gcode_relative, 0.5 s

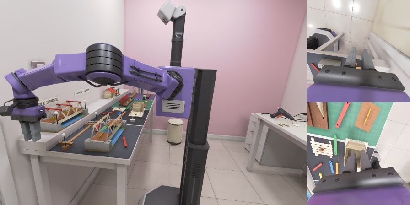R 374 -573 152, 0 1 -100, -90 -43 -1, 17. L 559 420 162, 0 0 -100, 100 5 0, 21. Base. Camera 47 855 449, 13 -96 -25, -99 -14 5

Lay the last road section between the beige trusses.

T1 G91 G1 X-4.5 Y-82.2 Z-55.6 A-0.3 B0.4 C-23.9 S17.1
